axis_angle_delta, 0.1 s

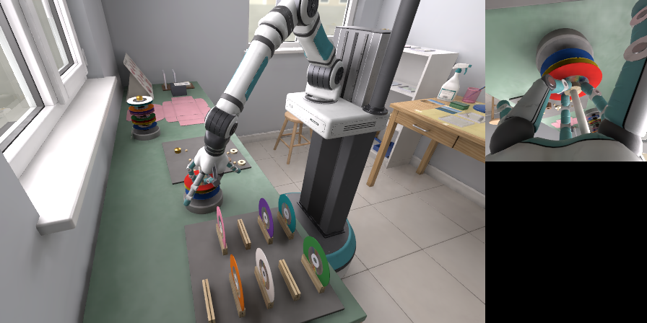R 609 207 105, 15 -29 -94, 46 -82 33, 35, tips 0 2 140, 110 -36 130, 21 29 147, -24 30 148, -114 -37 128. Base. Camera 720 864 606, -29 -79 -54, -94 33 2

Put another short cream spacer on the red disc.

position: 0.0 0.0 0.0; gripper: 3.8; thumb: 0.0 0.2 0.0; index: 0.1 0.0 -0.1; middle: 0.1 0.2 0.0; ring: -0.2 0.2 0.0; little: -0.1 0.0 -0.1
base: 0.0 0.0 0.0
